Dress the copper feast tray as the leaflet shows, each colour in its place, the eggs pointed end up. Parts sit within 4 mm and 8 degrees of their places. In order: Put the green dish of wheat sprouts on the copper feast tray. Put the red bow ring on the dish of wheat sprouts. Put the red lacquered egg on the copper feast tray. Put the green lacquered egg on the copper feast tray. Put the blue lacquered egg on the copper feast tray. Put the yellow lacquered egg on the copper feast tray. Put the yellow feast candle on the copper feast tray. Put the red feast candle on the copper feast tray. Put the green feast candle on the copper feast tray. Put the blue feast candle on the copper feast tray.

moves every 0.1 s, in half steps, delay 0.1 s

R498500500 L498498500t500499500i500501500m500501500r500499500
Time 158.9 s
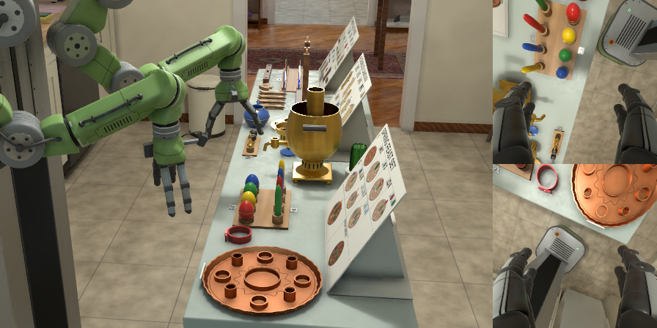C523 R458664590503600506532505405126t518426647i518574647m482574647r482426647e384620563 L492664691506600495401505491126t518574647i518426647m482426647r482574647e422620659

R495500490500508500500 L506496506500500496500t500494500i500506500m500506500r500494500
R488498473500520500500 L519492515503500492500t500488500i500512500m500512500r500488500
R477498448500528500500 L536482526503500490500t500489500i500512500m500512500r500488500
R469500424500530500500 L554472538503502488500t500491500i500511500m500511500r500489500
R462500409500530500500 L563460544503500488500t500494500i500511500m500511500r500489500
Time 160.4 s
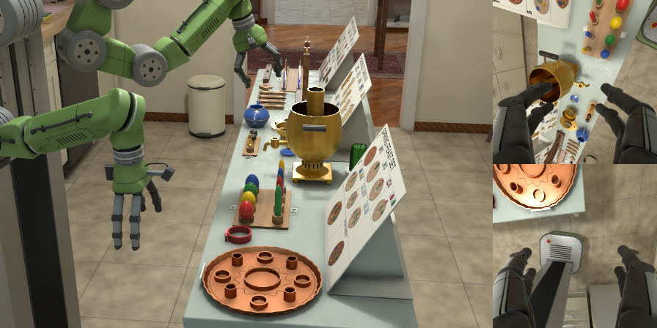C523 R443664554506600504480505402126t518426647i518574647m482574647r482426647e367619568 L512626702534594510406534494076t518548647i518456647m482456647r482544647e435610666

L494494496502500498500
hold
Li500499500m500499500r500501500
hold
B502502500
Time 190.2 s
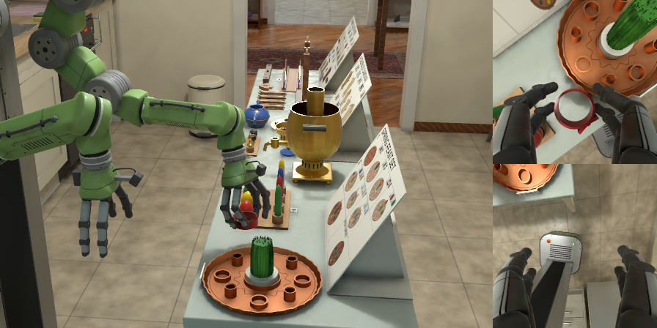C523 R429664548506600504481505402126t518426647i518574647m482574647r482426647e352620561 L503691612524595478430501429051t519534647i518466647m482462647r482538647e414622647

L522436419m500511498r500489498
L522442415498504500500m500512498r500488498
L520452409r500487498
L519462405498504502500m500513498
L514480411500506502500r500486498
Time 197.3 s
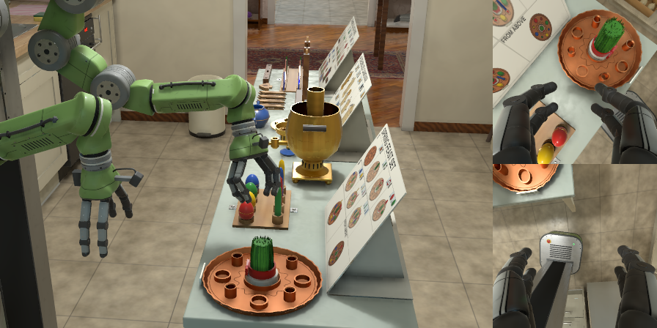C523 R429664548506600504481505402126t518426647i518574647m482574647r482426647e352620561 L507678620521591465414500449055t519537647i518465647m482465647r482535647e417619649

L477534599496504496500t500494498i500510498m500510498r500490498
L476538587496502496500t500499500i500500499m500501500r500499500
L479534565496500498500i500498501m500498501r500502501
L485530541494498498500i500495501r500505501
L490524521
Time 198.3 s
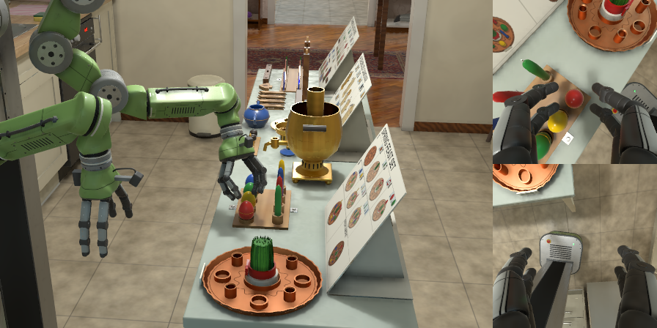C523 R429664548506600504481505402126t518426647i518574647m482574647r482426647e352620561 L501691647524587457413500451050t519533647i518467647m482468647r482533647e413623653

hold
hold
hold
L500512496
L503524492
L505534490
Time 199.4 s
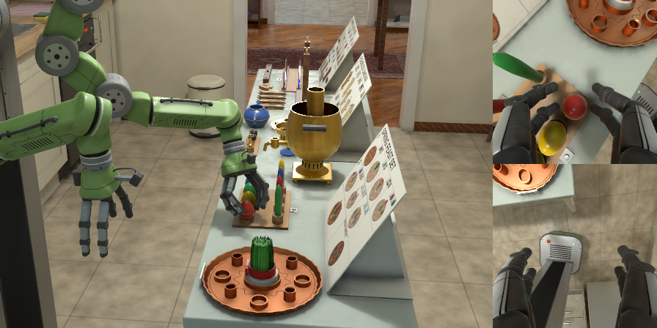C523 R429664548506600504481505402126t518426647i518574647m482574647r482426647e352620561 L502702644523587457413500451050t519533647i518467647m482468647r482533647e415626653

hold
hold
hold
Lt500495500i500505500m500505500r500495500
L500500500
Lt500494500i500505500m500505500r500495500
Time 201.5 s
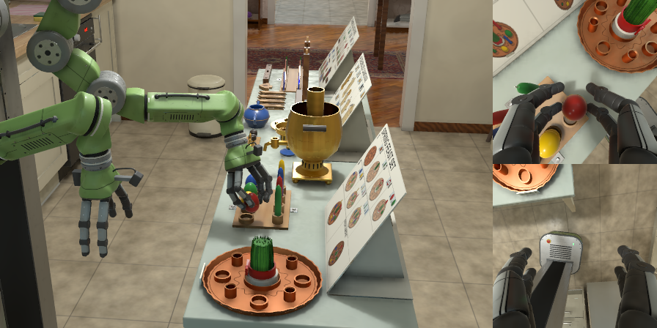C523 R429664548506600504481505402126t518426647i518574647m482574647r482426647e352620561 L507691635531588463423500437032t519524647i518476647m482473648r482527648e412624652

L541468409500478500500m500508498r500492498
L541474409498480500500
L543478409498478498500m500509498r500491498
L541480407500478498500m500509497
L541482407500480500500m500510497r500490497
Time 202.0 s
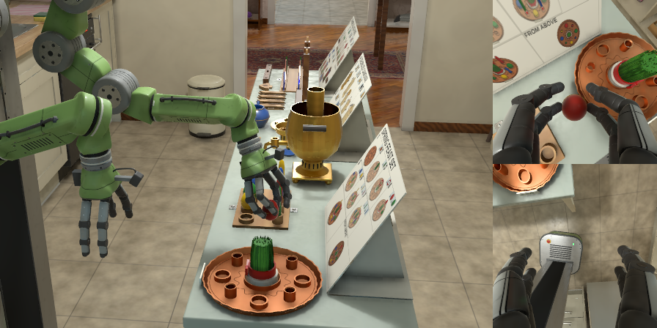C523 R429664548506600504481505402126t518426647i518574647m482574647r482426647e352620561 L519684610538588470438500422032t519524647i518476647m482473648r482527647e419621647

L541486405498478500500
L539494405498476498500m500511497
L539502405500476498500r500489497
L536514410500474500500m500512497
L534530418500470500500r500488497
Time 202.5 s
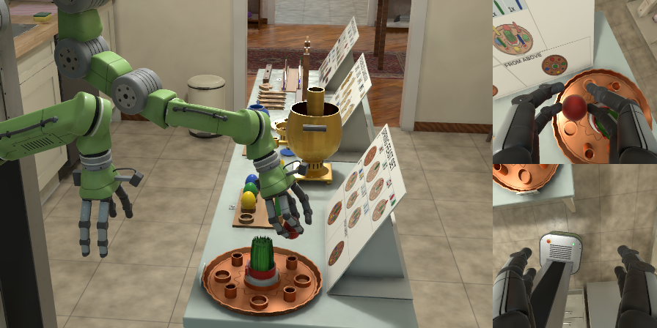C523 R429664547506600504481505402126t518426647i518574647m482574647r482426647e352620561 L530683584543588479456500410032t519524647i518476647m482473647r482527647e434617635

L524548438500470498500m500513496r500488496
L513556461498474498500r500487496
L503554484498482500500m500514496
L500544498500492500500r500486496
L498530504m500514496
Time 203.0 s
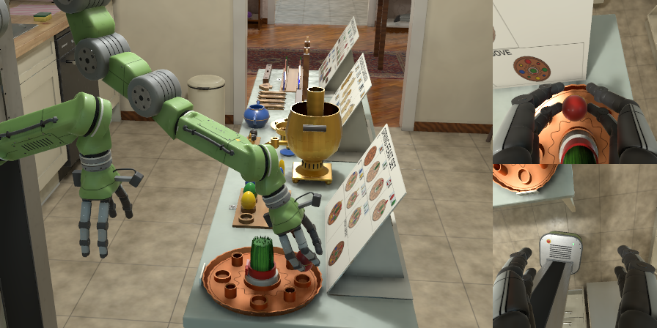C523 R429664547506600504481505402126t518426647i518574647m482574647r482426647e352620561 L536698571547588489478500403032t519524647i518476647m482474647r482527647e447614619

L498514504500498498500m500515496r500485496
L500504504
hold
Lm500516496r500484495
L498500502
Lm500517495r500483495
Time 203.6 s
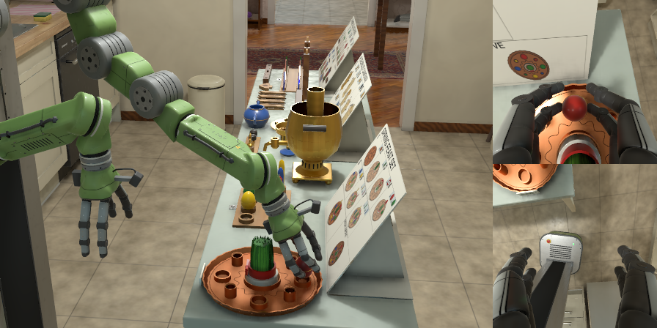C523 R429664547506600504481505402126t518426647i518574647m482574647r482426647e352620561 L536700572548587490478500402032t519524647i518476647m482474647r482526647e448614619

L498502502
L498510504m500518495r500483495
L498514504r500482495
L498510502
L498508500m500519495r500481495
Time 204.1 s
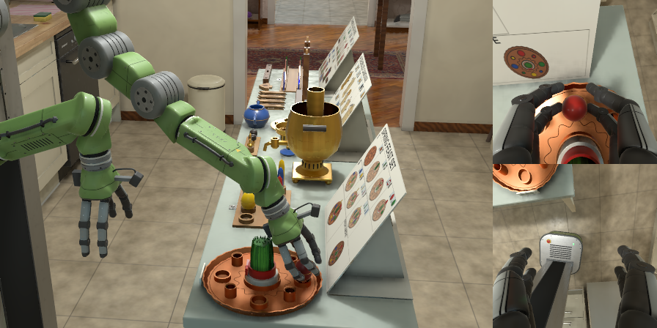C523 R429664547506600504481505402126t518426647i518574647m482574647r482426647e352620561 L536702572548587490478500402032t519524647i518476647m482474647r482526647e448614619

L498506500m500519494
L498504502m500519494r500480494
Lm500520494
hold
Lr500479494
Lm500521494
Lt500506500i500494500m500515495r500485495
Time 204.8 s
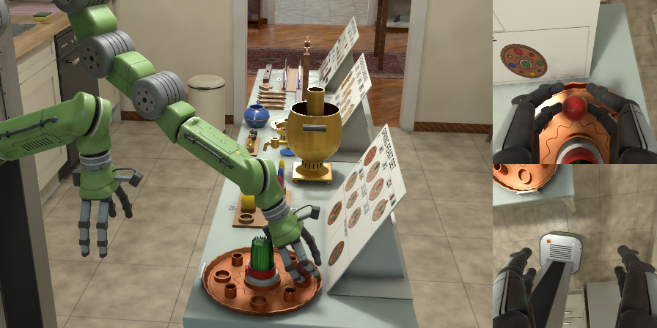C523 R429664547506600504481505402126t518426647i518574647m482574647r482426647e352620561 L535703572548587490478500402032t519524647i518476647m482474647r482526647e449614618

Lt500511500i500488500m500508496r500491496
Lt500513500i500487500m500503497r500496497
Lm500501498r500498498
Lm500499499r500499499
Lm500497499r500501499
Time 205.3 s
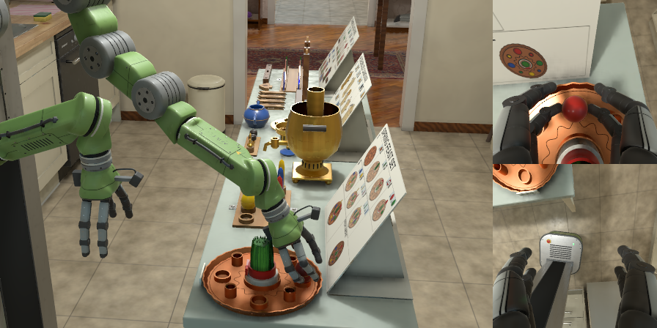C523 R429664547506600504481505402126t518426647i518574647m482574647r482426647e352620561 L536704572548587490478500402058t519538647i518463647m482473645r482528645e449614618

Lm500496500r500503500
Lm500493501r500504500
Lm500492502r500506501
Lm500493502r500507501
L498490502r500506501
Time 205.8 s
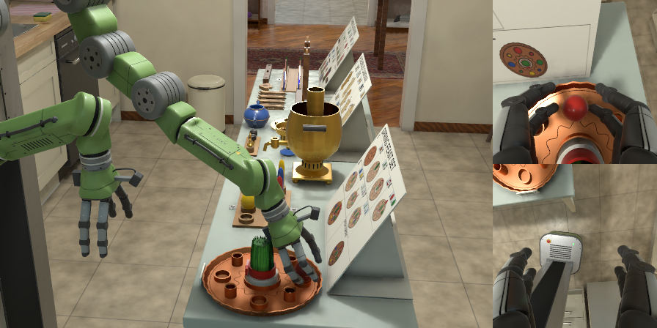C523 R429664547506600504481505402126t518426647i518574647m482574647r482426647e352620561 L535704572548587490478500402059t519538647i518463647m482465646r482533645e449615618

L492474501r500504501
L488460503500504500500
L485450507500510500500
L485438517500518500500t500495500i500504500m500505500r500495500
L484426531500528500500t500496499i500506499m500506499e463508545
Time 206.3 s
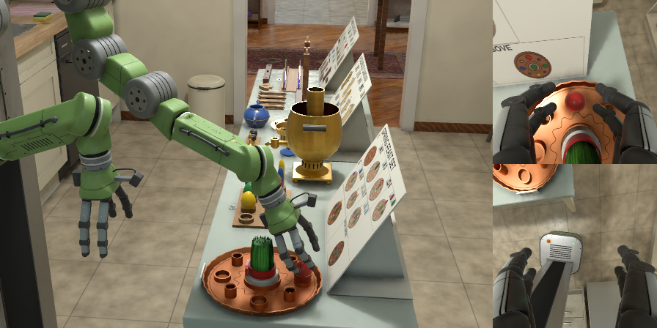C523 R429664547506600504481505402126t518426647i518574647m482574647r482426647e352620561 L533694573547587487473500404059t519538647i518463647m482462647r482538647e444615622

L484420551498534500500t500498500i500502500m500502500r500498500
L483426571498536500500t500498500i500502500m500502500r500498500
L482436585500536500500t500495500i500506499m500507499r500493499
L483448595500534500500t500499500i500502500m500502500r500498500
L483460601500532500500i500499500m500499500r500501500
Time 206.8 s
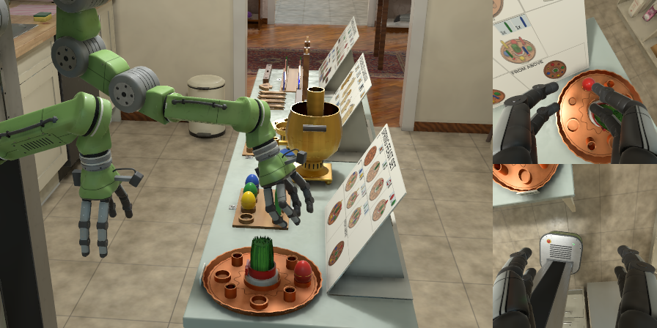C523 R429664548506600504481505402126t518426647i518574647m482574647r482426647e352620561 L528675590542587473445500417047t519532646i518469646m482470646r482531646e432617636

L481472605500532500500t500502500r500503500
L478480607500530500500i500498500r500502500
L478488607498528500500
L476494609498526500500
L474500608500526500500
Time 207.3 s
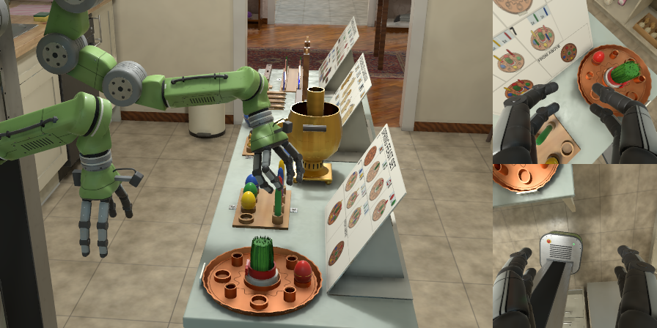C523 R429664548506600504481505402126t518426647i518574647m482574647r482426647e352620561 L523669618533586461424500435050t519533646i518467646m482467646r482533646e425616648

L472508608500526500500
L470514606498526500500
L470520606498526500500
L471524604498526500500
L469530602498526500500
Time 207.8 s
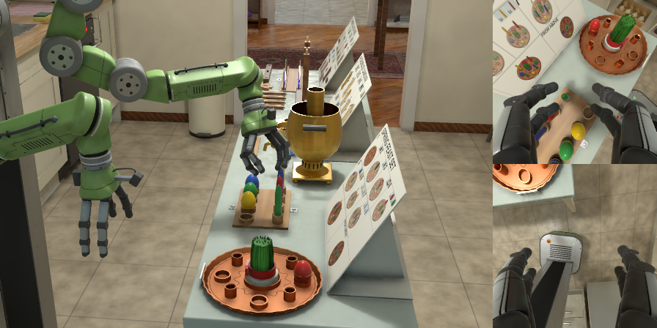C523 R429664548506600504481505402126t518426647i518574647m482574647r482426647e352620561 L515672646524585452410500456050t519533646i518467646m482467646r482533646e425616655

L469536600498528500500
L469546594498530500500
L470552586498532500500
L473558568498534500500
L479562545498534500500
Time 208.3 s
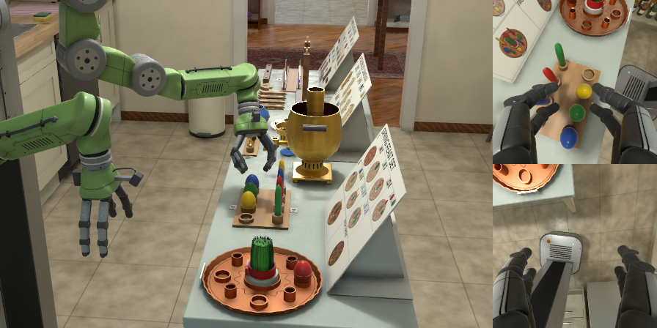C523 R429664548506600504481505402126t518426647i518574647m482574647r482426647e352620561 L506684671510583444402500483050t519533646i518467646m482467646r482533646e434617667

L484560521500528500500
L494552500500518498500
L497544490
L497536486502502500500
L497526490
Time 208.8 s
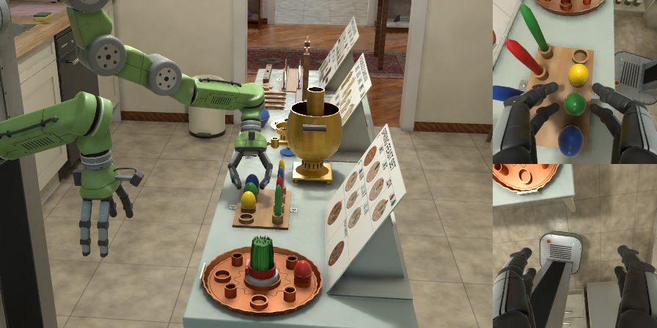C523 R429664548506600504481505402126t518426647i518574647m482574647r482426647e352620561 L504699674499581442400500501050t519533646i518467646m482467646r482533646e443618674

L498514494
hold
hold
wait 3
L498498498
hold
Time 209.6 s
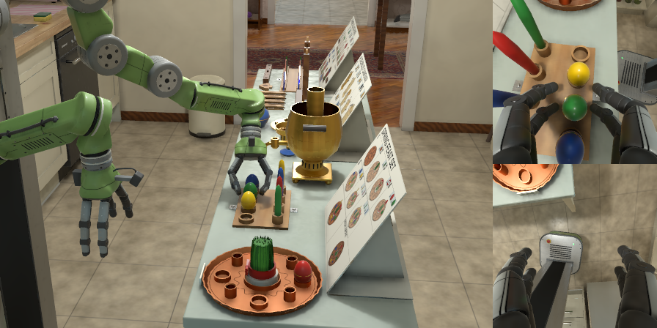C523 R429664548506600504481505402126t518426647i518574647m482574647r482426647e352620561 L504702673499582442400500501050t519533646i518467646m482467646r482533646e443619674

hold
hold
L496498498t500495500i500505500m500505500r500495500
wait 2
Lt500495500i500505500m500505500r500495500
Li500504500m500505500r500496500
Lt499500500i500501500m500501500r500499500
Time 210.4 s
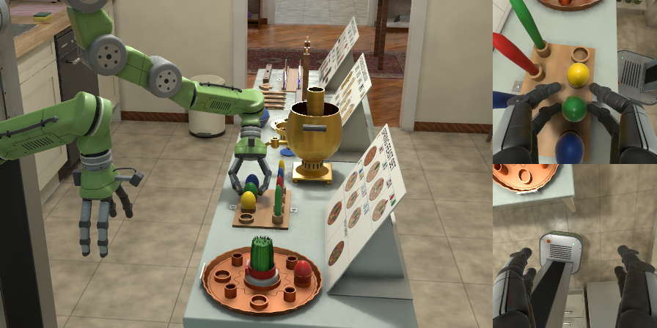C523 R429664548506600504481505402126t518426647i518574647m482574647r482426647e352620561 L504702673499582442400500501040t519528646i518472646m482472647r482528646e443620673

Lt500498499i500504499m500506499r500495499
Lt500495498i500509498m500511497r500489497
Lt500492498i500512497m500514496r500487496
hold
Li500505498
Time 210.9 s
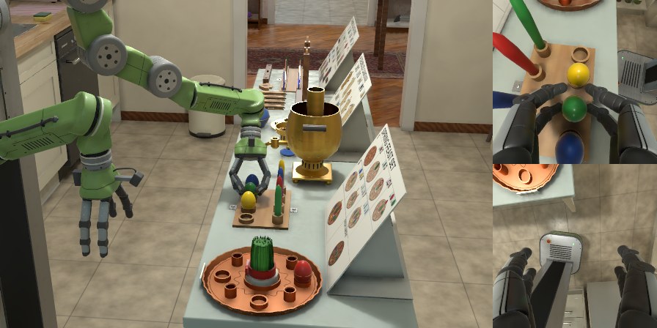C523 R429664548506600504481505402126t518426647i518574647m482574647r482426647e352620561 L504702673499582442400500501021t518520645i518483644m482473646r482526646e443620673

Lt500505502i500492503m500503500r500497501
L498488498
L498472498500498500500m500504500e486504493
Re500504500 L501452492500490500500m500505500r500495500e473502484
L504438478500478500500m500506499r500494499
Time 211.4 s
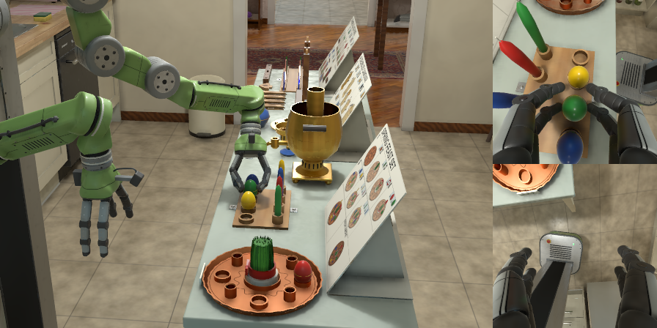C523 R429664548506600504481505402126t518426647i518574647m482574647r482426647e352620561 L504698672500582443400500500031t518524646i518477647m482473647r482527648e442620673

L511428455500470500500m500507499
L515426433500468500500r500493498
L520428415498470500500m500508499
L521436407498472500500m500508498r500492498
L519446403498474500500r500492498
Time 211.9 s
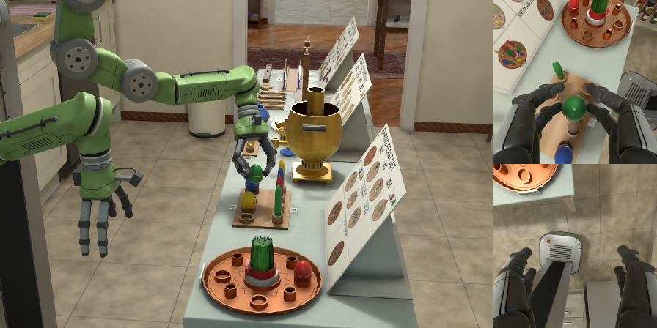C523 R429664548506600504481505402126t518426647i518574647m482574647r482426647e352620561 L509680656515582446404500473032t518524646i518476647m482473648r482527647e429619662

L517452399498474500500m500509498r500491498
L515456397498476500500m500509498r500491497
L511460395498476500500m500510497r500490497
L508466394498476498500
L506470392498476498500m500511497r500489497
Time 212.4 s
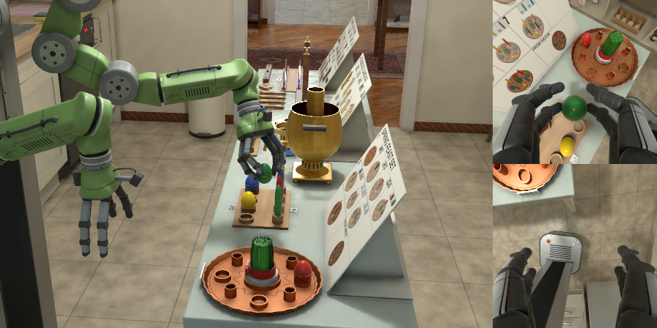C523 R429664548506600504481505402126t518426647i518574647m482574647r482426647e352620561 L514668629528583451413500451032t518524646i518476647m482473647r482527647e420617653

L506476392498478500500m500511497
L504480390498478500500m500512497r500488497
L500486390498476498500
L496492389498476498500r500487496
L492500389500474500500m500513496
